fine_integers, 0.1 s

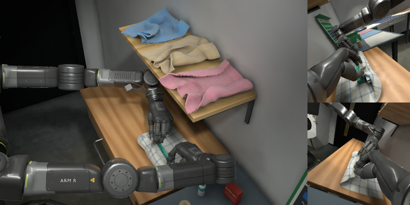R 574 -254 837, -32 36 -87, 3 93 37, 0, tips 17 40 125, 24 52 125, 8 49 127, -10 43 56, -22 42 51. L 569 -128 837, -33 -37 -87, -3 92 -38, 23, tips 15 -28 124, 24 -66 125, 6 -65 125, -10 -40 66, -22 -40 59. Base. Camera 207 -861 1771, 32 66 -68, 89 -45 -1
57429,-25353,83652,453,-27578,-5421,0,1695,4012,12479,2404,5232,12476,753,4933,12654,-1047,4303,5585,-2182,4161,5115,56855,-12841,83746,-454,-27500,5530,2252,1498,-2796,12408,2352,-6562,12535,608,-6535,12526,-985,-3986,6607,-2164,-3957,5929,0,0,0

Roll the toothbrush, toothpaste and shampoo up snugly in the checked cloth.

57417,-25358,83674,458,-27581,-5418,0,1761,6282,11515,2178,4373,12151,460,3640,11927,-1070,4339,5555,-2108,4079,5197,56728,-12550,84975,-283,-27892,5440,2265,1459,-2771,12411,2401,-6607,12474,605,-6516,12519,-1005,-3981,6531,-2122,-3962,5884,-6,-3,-1
